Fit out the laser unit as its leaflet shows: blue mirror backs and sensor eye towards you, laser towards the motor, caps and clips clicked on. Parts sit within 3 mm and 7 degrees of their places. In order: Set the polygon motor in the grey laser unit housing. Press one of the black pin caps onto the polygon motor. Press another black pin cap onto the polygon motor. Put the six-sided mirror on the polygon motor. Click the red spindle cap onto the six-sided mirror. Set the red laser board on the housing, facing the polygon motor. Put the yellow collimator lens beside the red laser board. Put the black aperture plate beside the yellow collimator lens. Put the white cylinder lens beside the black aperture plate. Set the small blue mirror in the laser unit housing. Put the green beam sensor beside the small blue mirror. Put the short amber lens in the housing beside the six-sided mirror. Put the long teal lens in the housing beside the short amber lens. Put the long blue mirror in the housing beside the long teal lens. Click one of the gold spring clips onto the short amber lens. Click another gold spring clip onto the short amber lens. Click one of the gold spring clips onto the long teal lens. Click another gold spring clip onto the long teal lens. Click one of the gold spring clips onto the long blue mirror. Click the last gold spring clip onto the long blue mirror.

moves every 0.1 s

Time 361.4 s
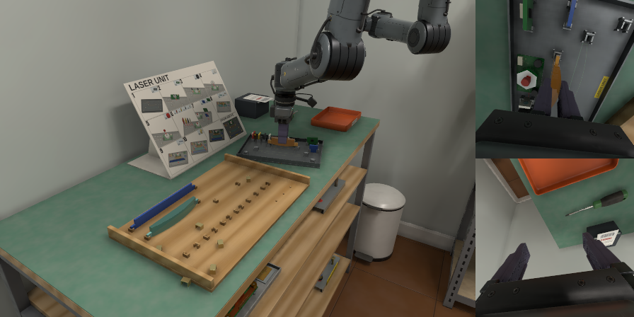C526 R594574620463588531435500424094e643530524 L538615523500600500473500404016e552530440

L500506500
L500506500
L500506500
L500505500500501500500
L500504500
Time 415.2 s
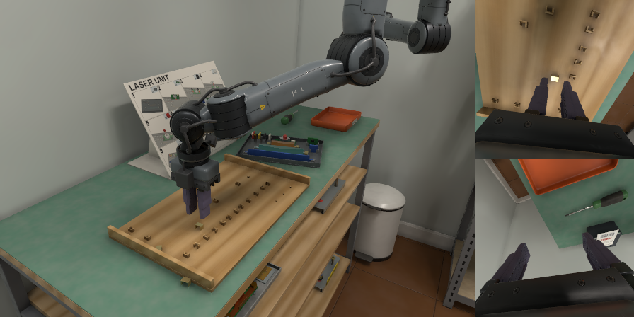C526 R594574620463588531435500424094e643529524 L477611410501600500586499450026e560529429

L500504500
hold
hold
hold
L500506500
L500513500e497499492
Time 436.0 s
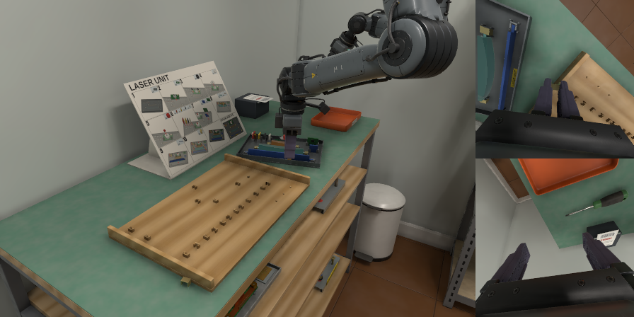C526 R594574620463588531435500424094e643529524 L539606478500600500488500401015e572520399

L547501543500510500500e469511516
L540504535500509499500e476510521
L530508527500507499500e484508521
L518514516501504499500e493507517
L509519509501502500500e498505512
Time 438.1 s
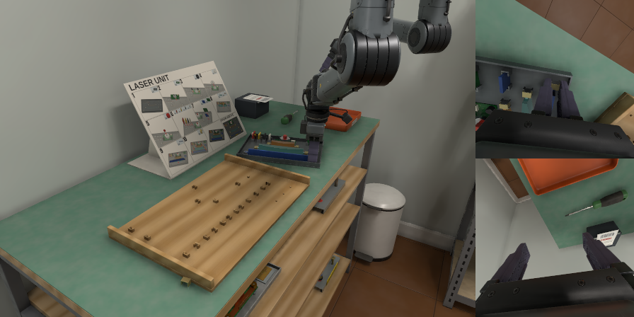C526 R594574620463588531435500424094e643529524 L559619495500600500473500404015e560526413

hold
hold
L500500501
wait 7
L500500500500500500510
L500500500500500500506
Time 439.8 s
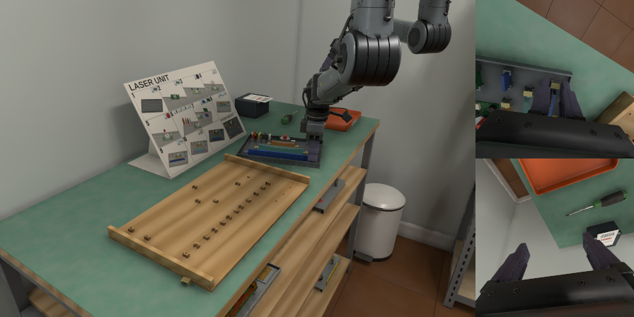C526 R594574620463588531435500424094e643529524 L559617496500600500473500404021e560526412

L497478494500501500500
L493476489500504500505
L485484478499509500500
L477494466499513500500
L470499456500516500500
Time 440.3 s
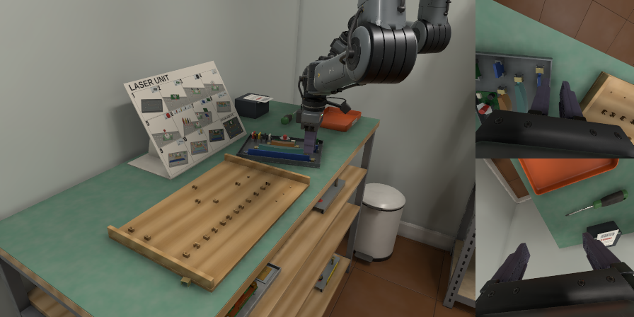C526 R594574620463588531435500424094e643529524 L554608488500600500464500407021e562522401

L466500450500518500500
L465501447500520500500e502482469
L465501447500520500500e494482471
L464500447500519500500e487481473
L465500448500519500500
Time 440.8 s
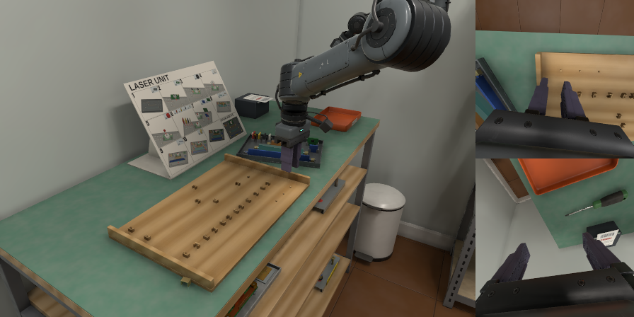C526 R594574620463588531435500424094e643530524 L535608460499600500433500426026e561512385

L464500447499520500500
L464500447499520500500
L464500447500519500500
L465500447500519500500
L464500447500520500500
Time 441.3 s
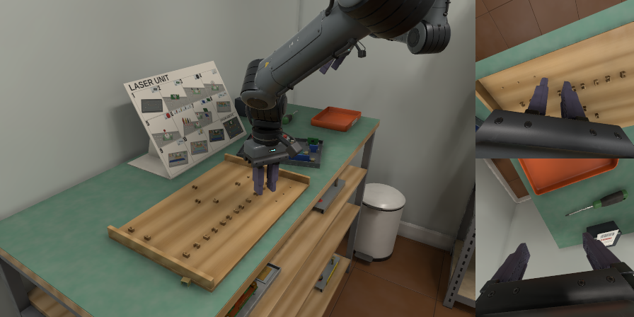C526 R594574620463588531435500424094e643530524 L514608428500600500409500459026e546496371

L464500448500520500500
L464500448500519500500
L465500447500519500500
L465500447500520500500
L465500447499520500500
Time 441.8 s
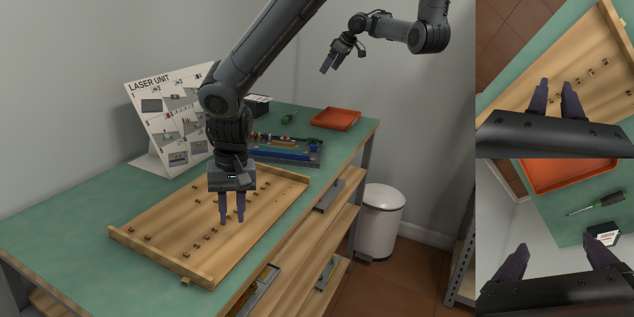C526 R594574620463588531435500424094e643530524 L495608399500600501400500496026e532481366

L465500448499520500500
L465500450500519500500
L469500454500517500500
L475500462500514501500
L482503472500510501500
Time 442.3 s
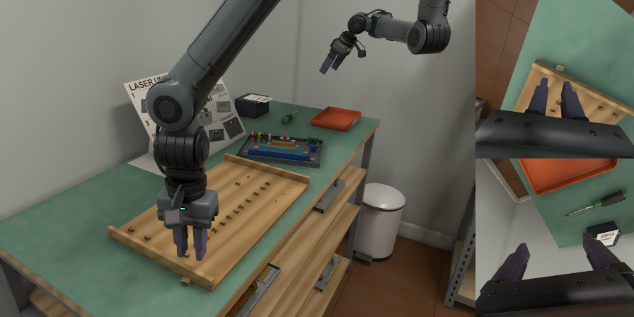C526 R594574620463588531435500424094e643530524 L478608373500600501404500529026e522478369

L487506480499507500500
L493508490499504500500
L497507496
L501505499
L500502500500500500500
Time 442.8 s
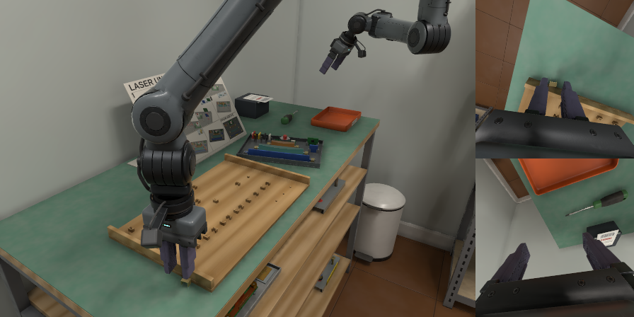C526 R595574620463588531435500424094e643530524 L474611367500600500407500536026e521483373

L500500500
hold
L500502500
L500510500
L500517500
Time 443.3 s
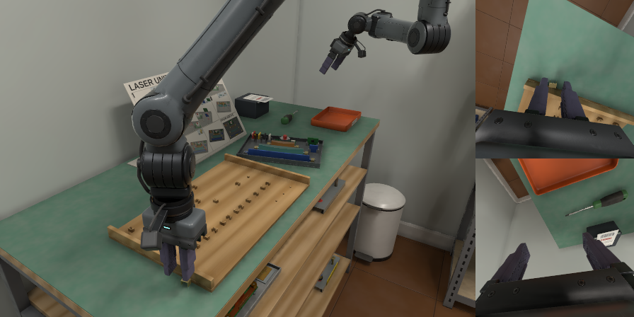C526 R594574620463588531435500424094e643530524 L474613367500600500407500536026e520485374

L501520501
L500518500
L500513500
L500509500
hold
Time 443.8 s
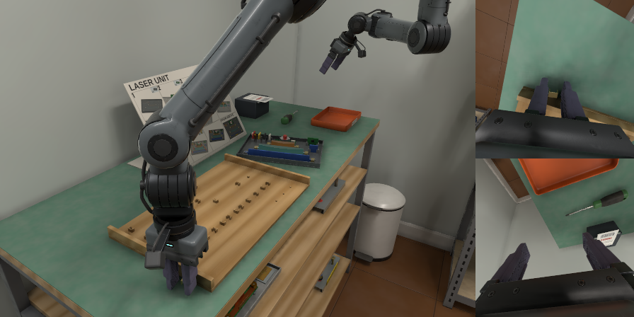C526 R594574620463588531435500424094e643530524 L474621367500600500407500536026e519494381

L500501500
hold
L499500500500500500474
L500500500
hold
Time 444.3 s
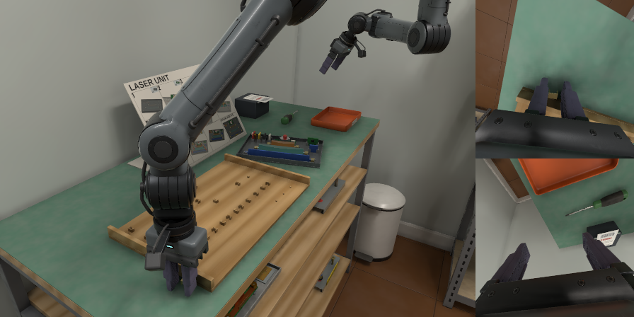C526 R594574620463588531435500424094e643530524 L474622367500600500407500536026e519494382

hold
hold
hold
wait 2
L500489499
L500477499
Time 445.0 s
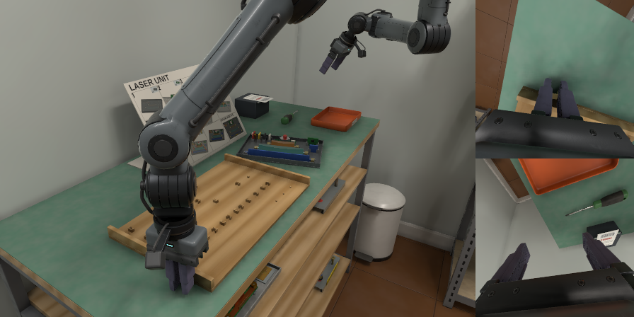C526 R595574620463588531435500424094e643530524 L474620367500600500407500536015e520492380

L500469498
L501466501
L504466506
L509469513
L519479526e502470487
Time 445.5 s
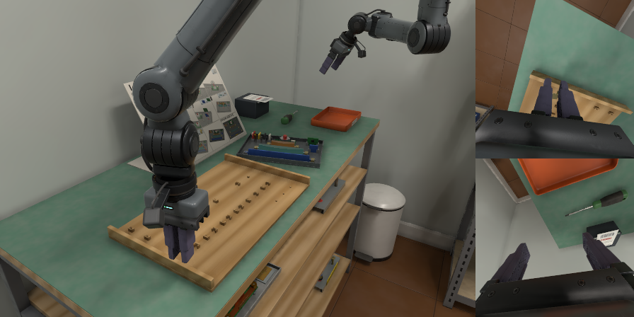C526 R594574620463588531435500424094e643530524 L475604368500600500407500536015e520472368

L528490538
L536498546
L538500550
L538501549
L536503545
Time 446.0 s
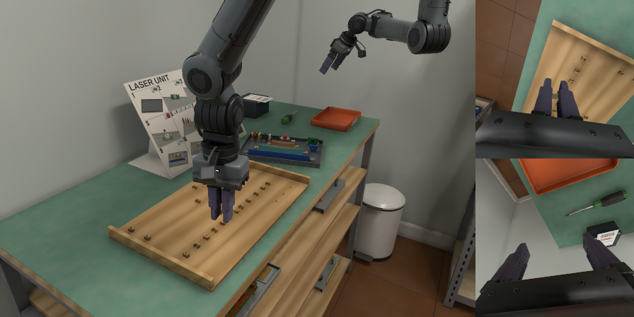C526 R594574620463588531435500424094e643530524 L494600394500600500407500536015e524468364

L527511535
L518519524
L510522513
L504521505
L500520501
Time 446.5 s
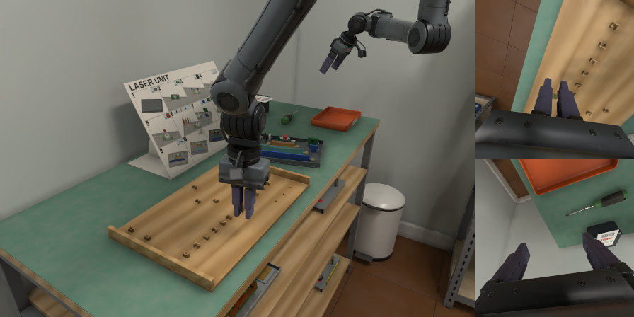C526 R595574620463588531435500424094e643530524 L503609406500600500407500536015e530480366

L500518500
L500518500
L500517500
L500514500
L500509500
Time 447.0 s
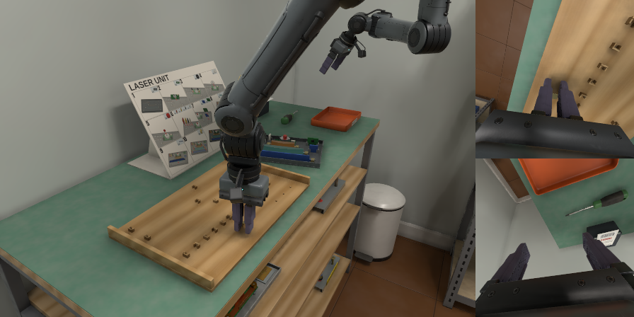C526 R594574620463588531435500424094e643530524 L503618406500600500407500536015e533489370

L500505499
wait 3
L499500500500500500513
L500500500
hold
hold
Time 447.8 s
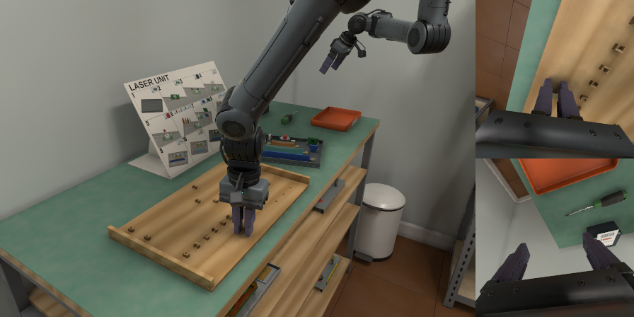C526 R594574620463588531435500424094e643530524 L503620406500600500407500536015e533490370

hold
hold
L500494500
L500484500
L500476500
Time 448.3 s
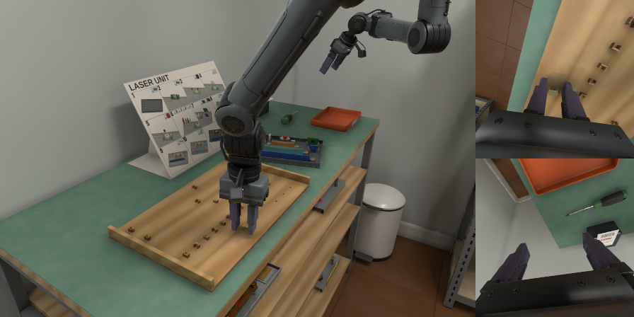C526 R595574620463588531435500424094e643530524 L503616406500600500407500536028e533487369

L500474501
L502482505500500500497
L504495509
L504504510
L502508505500500500497
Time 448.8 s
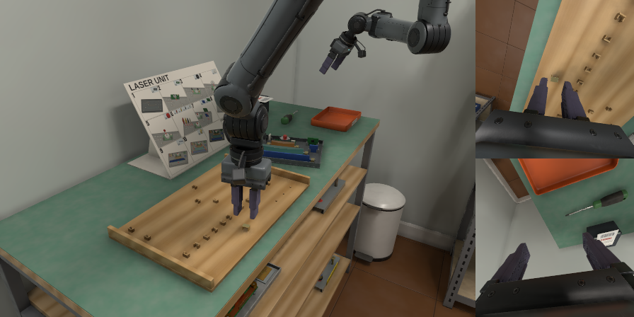C526 R595574620463588531435500424094e643530524 L504610409500600500407500536025e531482367

L500507501
hold
hold
hold
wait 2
L500506500500499500500
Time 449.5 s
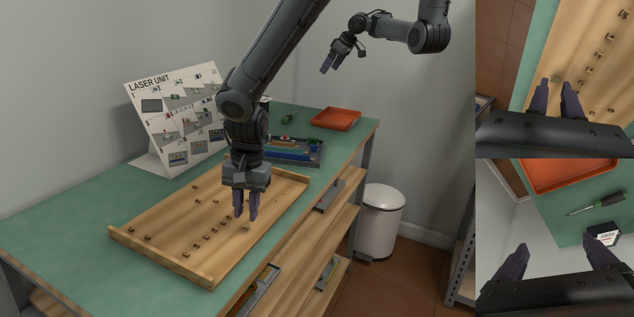C526 R594574620463588531435500424094e643530524 L504611409500600500407500536025e531484368

L500512500
L501514501
L500512500
L500509500
L500506500
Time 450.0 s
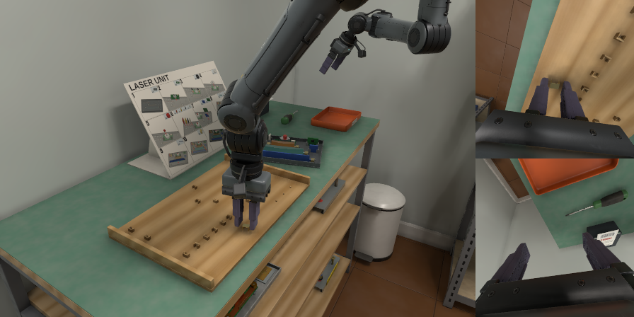C526 R594574620463588531435500424094e643530524 L504618409500600500406500535025e533489370

hold
hold
L500500500500500500475
hold
hold
hold
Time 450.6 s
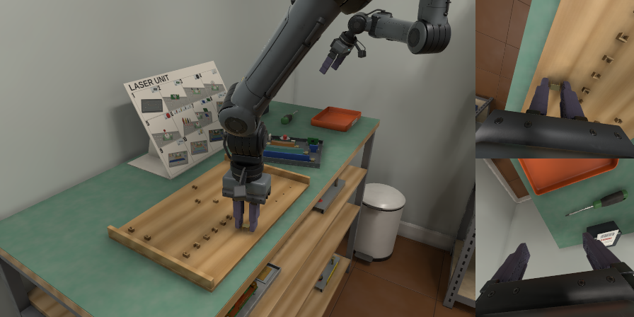C526 R594574620463588531435500424094e643530524 L505619409500600500406500535024e534490370

hold
hold
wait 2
L500489500
L500479501500499500500
L499474505500497500500
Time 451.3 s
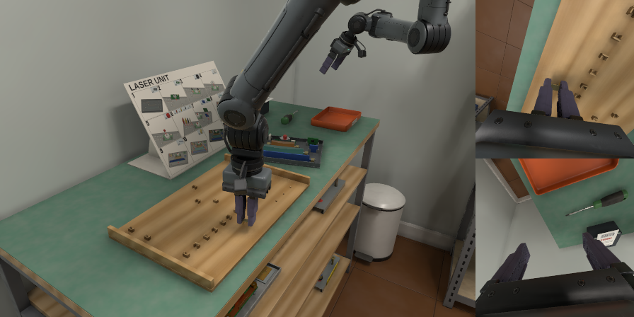C526 R594574620463588531435500424094e643530524 L505614409500600500406500534015e532486369

L500474513500494500500
L501482527500488500500
L502492540500481499500
L502498553500476499500
L501500559500473500500
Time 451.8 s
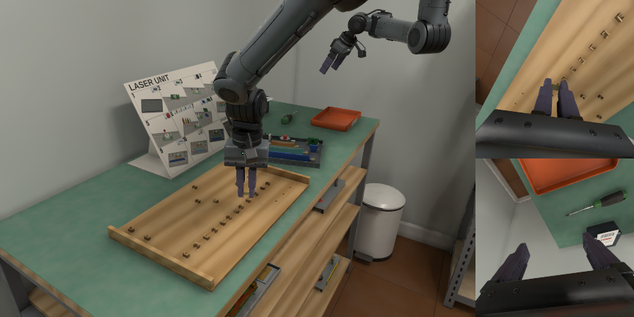C526 R594574620463588531435500424094e643530524 L505606426500600500400500507015e534492372

L501500562500471500500
L502500562500471500500
L501500562500471500500
L501501562500471500500e515541552
L502500562500471500500
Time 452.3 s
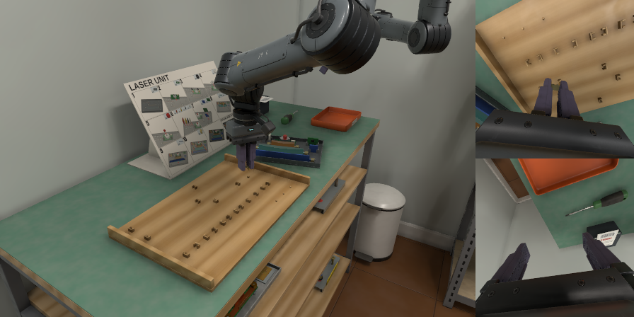C526 R594574620463588531435500424094e643530523 L505606460500600500412500453015e541516395

L502500562500471500500
L501500561500471500500
L501500561500472500500
L502500559500472500500
L501500556500474501500
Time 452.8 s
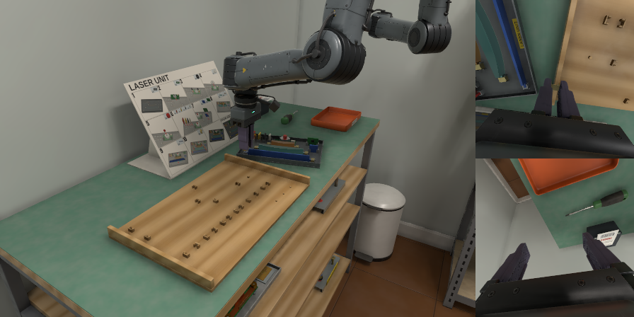C526 R595574620463588531435500424094e643529523 L506606491500600500444500417015e547528426

L501504545500479501500
L500509533500484500500
L500515519501491500500
L500518508501496501500
L500516501
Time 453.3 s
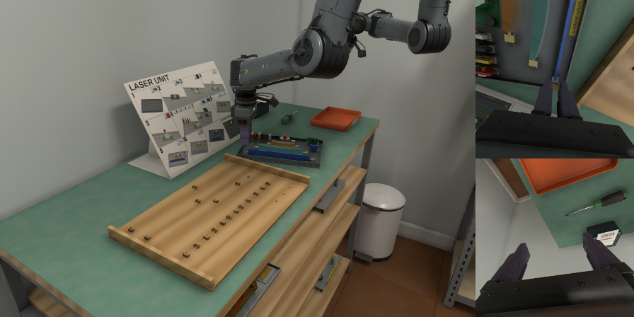C526 R594574620463588531435500424094e643529524 L506612510500600500473500404015e542528437

L500511499
hold
hold
L500500500
hold
hold
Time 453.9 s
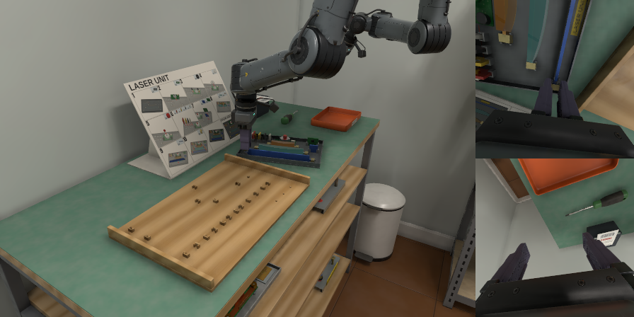C526 R594574620463588531435500424094e643529524 L506615510500600500473500404015e541528437

L500501500500500501500
L500501500501500503500
L500501501501500503500
L500502500501500502500
L499504500
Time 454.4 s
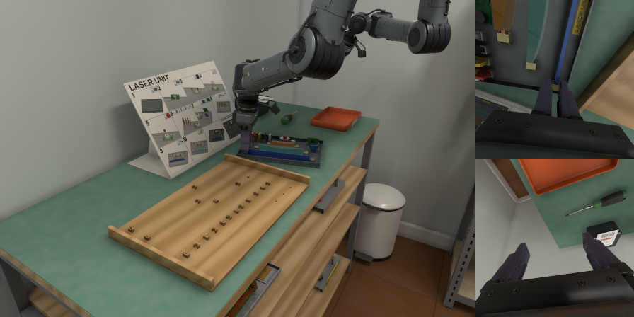C526 R594574620463588531435500424094e643529524 L506616510496600501473500404015e540527435

L500506499
L500507500
L500508500
L499507500
L500506500
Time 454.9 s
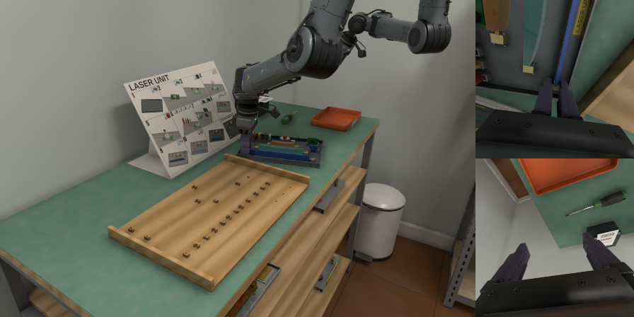C526 R595574620463588531435500424094e643529524 L506619510496600501473500404015e539527435

hold
L500505500500500501500
hold
L500505500
L500500500
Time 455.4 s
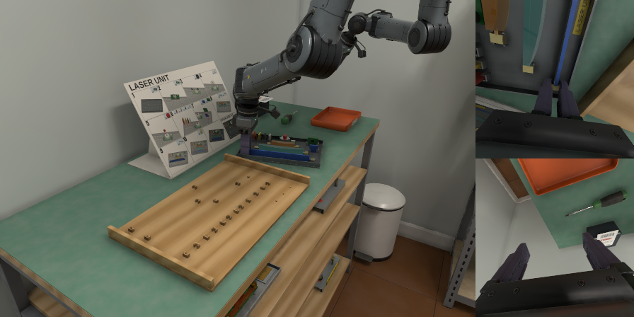C526 R594574620463588531435500424094e643529524 L506619510496600501473500404015e539527435

hold
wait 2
L500500501500500500510
L500500501500500500506
hold
hold
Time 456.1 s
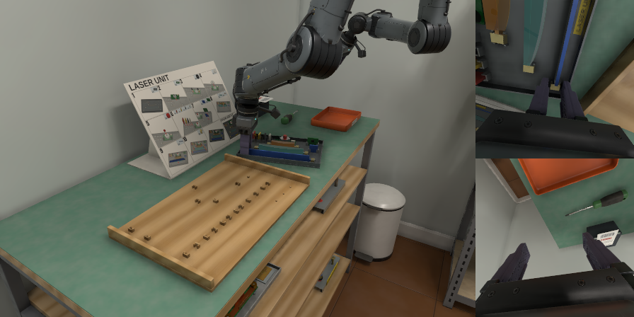C526 R594574620463588531435500424094e643529524 L506619510496600501473500404021e539527435

hold
L500494499
L500487499
L504478501
L509469502500500499540
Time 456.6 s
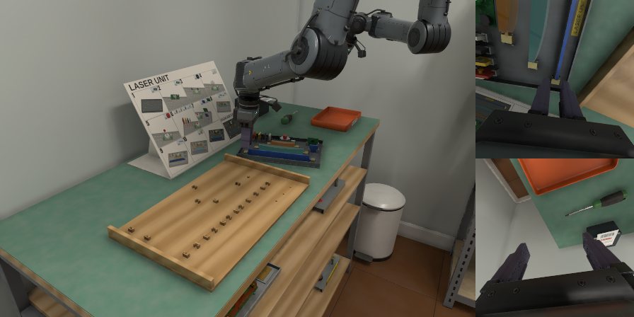C526 R594574620463588531435500424094e643529524 L507611511496600501473500404021e541528434

L517463503500500498540
L525462504499500498540
L527465504499500498540
L523470503499500498540
L518476502498500499540
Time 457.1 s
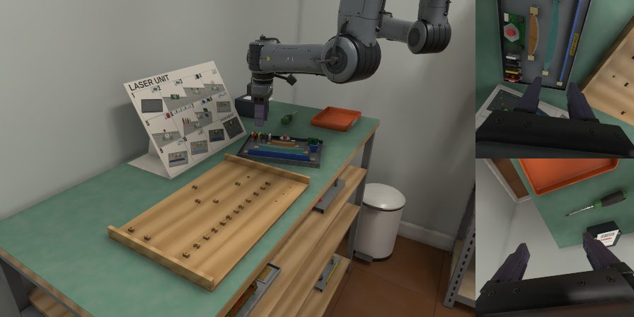C526 R595574620463588531435500424094e643529524 L519592512499600501473501404053e559530436

L514482502499500499540
L510488502500500499534
L507492501
L503496500
hold
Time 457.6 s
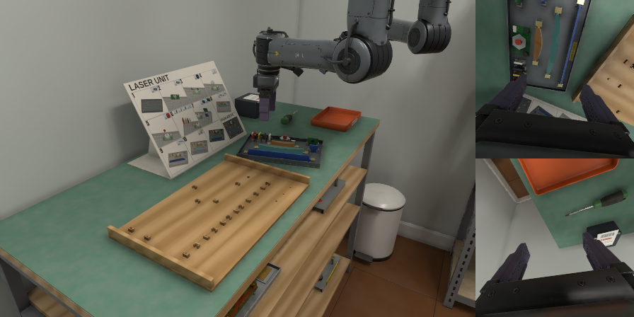C526 R594574620463588531435500424094e643529524 L523587513500600500473500404094e566530438

hold
hold
hold
hold
hold
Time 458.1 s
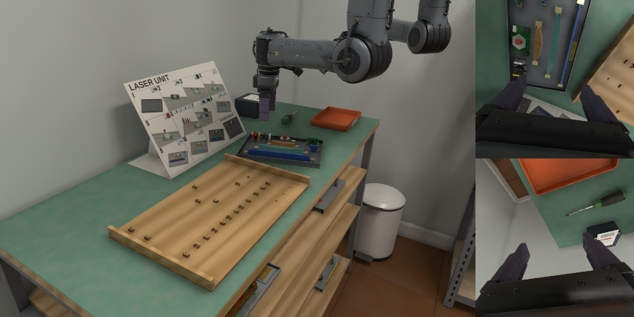C526 R594574620463588531435500424094e643529524 L523587513500600500473500404094e566530438

hold
hold
hold
hold
hold
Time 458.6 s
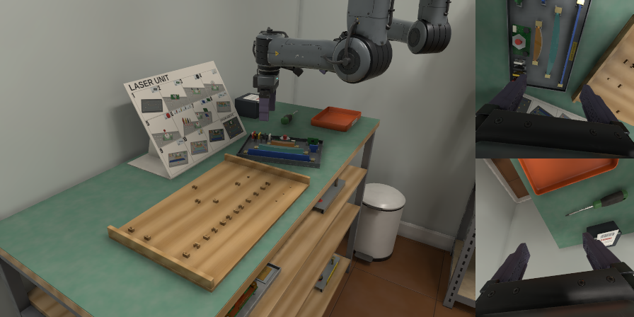C526 R594574620463588531435500424094e643529524 L523587513500600500473500404094e566530438

done
